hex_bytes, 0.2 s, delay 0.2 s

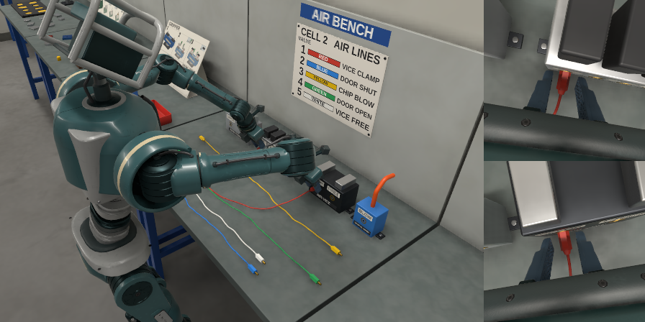R 248 885 1091, 38 89 27, 59 -1 -81, 32. L 73 885 1337, 37 89 25, 58 -1 -82, 32. Base. Camera 943, 0 58 81, 100 0 0

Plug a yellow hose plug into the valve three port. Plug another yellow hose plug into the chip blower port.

81E80D74C7CA7FB860B478207E473B84880F7A5B47800800800
